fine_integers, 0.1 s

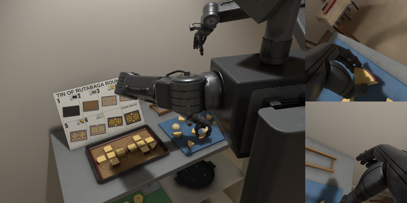R 568 20 430, 0 0 -100, 100 0 0, 81, tips 13 -10 103, 18 89 104, 3 90 105, -11 90 102, -24 88 86. L 388 40 59, 0 0 -100, -1 100 0, 30, tips 12 -19 104, 21 -63 105, 5 -60 105, -8 -34 49, -18 -33 44. Base. Camera -439 359 781, 85 -9 -51, -14 -99 -6
56822,2028,42961,-22211,-22199,32,8060,1255,-1036,10329,1774,8900,10427,331,8963,10528,-1054,8991,10218,-2366,8785,8576,38820,3977,5923,-145,31404,-56,3002,1237,-1861,10417,2075,-6256,10510,455,-5991,10466,-814,-3390,4925,-1780,-3334,4431,0,0,0

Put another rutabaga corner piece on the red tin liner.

56799,2076,42967,-22207,-22199,23,8060,1252,-1034,10329,1776,8898,10428,330,8961,10528,-1056,8989,10218,-2367,8783,8577,38184,9977,7357,-1786,31353,75,1512,1353,-2916,10217,1942,-5409,10345,470,-5802,10428,-814,-3490,4725,-1780,-3434,4331,-2,-16,1
